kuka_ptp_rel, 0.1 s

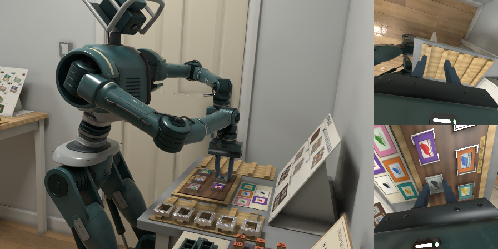R joints 66 6 -80 83 -115 94 -16, 438 38 837, 0 0 -100, -100 0 0, 33. L joints 86 73 -95 125 -96 84 -37, 358 296 906, 0 1 -100, 100 1 0, 43. Torso joints 381. Base. Camera 648 -1158 1282, -28 93 -22, 95 30 6

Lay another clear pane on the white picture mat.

R: PTP_REL {A1 -0.13, A2 -0.02, A3 -0.12, A4 -0.15, A5 -0.11, A6 -0.20, A7 -0.07}
R: GRIP(27.3)
